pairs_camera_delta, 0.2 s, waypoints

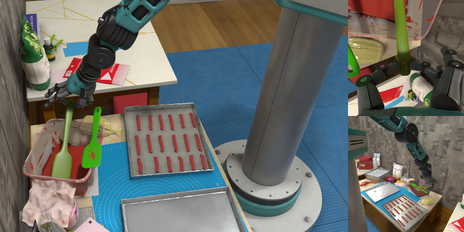R -305 -32 1162, -53 60 60, -84 -24 -49, 16, tips 0 -19 108, 19 64 122, 0 12 110, -19 64 122. Camera 898, 6 -74 -67

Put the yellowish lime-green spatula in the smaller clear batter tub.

position x=+0 y=+0 z=+0 grip=+4 thumb thumb_x=+0 thumb_y=-3 thumb_z=+0 index index_x=+0 index_y=+3 index_z=-1 middle middle_x=+0 middle_y=+3 middle_z=+0 ring ring_x=+0 ring_y=+3 ring_z=-1
